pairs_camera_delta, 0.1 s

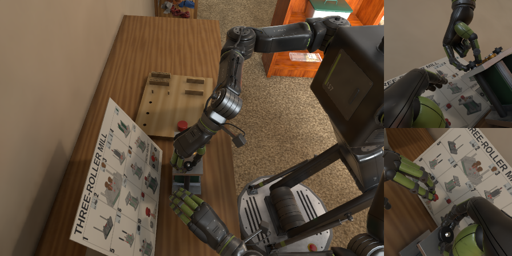R -10 110 816, -5 66 75, -89 30 -33, 21, tips 13 29 124, 23 64 124, 7 66 124, -10 40 59, -21 40 54. L -8 222 784, -57 -7 82, 44 82 37, 96, tips 15 12 123, 21 -106 124, 4 -106 125, -13 -107 122, -28 -104 102. Base. Camera 839, 5 -67 -74

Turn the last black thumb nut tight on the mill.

R: position x=-1 y=-1 z=+1 rotation rx=-0.4 ry=+6.1 rz=+6.7 grip=-15 thumb thumb_x=+5 thumb_y=+34 thumb_z=-15 index index_x=-2 index_y=-15 index_z=-5 middle middle_x=-2 middle_y=-18 middle_z=-8 ring ring_x=+0 ring_y=+1 ring_z=-2 little little_x=+0 little_y=+1 little_z=-2 | L: position x=+0 y=+0 z=+0 rotation rx=-0.1 ry=+0.0 rz=+0.0 thumb thumb_x=+0 thumb_y=+0 thumb_z=+0 index index_x=+0 index_y=+0 index_z=+0 middle middle_x=+0 middle_y=+0 middle_z=+0 | base forward=+0 left=+0 turn_left=+0.0
